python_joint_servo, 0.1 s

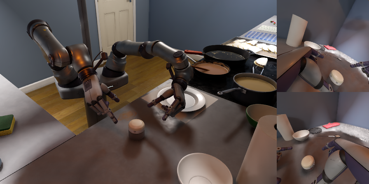R joints -5 40 67 158 -28 -125, 719 -115 108, 26 53 -80, 86 -51 -6, 71, tips 17 -13 135, 28 114 137, 6 36 99, -11 30 88. L joints -4 68 21 46 50 -6, 778 40 85, 1 -89 -46, -99 5 -12, 71, tips 17 13 136, 28 -115 137, 6 -36 99, -11 -30 88. Camera 1311 -328 564, -76 40 -52, 47 88 0
right.servo_j([-0.081, 0.699, 1.166, 2.758, -0.496, -2.179])
right.gripper.move(0.071)
right.move_thumb(0.017, -0.013, 0.135)
right.move_index(0.028, 0.114, 0.137)
right.move_middle(0.006, 0.036, 0.099)
right.move_ring(-0.011, 0.030, 0.088)
left.servo_j([-0.065, 1.190, 0.372, 0.799, 0.880, -0.104])
left.gripper.move(0.071)
left.move_thumb(0.017, 0.013, 0.136)
left.move_index(0.028, -0.115, 0.137)
left.move_middle(0.006, -0.036, 0.099)
left.move_ring(-0.011, -0.030, 0.088)

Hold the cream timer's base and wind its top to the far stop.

right.move_thumb(0.017, -0.012, 0.136)
right.move_index(0.029, 0.114, 0.137)
right.move_middle(0.005, 0.037, 0.099)
left.gripper.move(0.072)
left.move_index(0.028, -0.115, 0.138)
left.move_middle(0.005, -0.036, 0.099)
left.move_ring(-0.011, -0.031, 0.088)
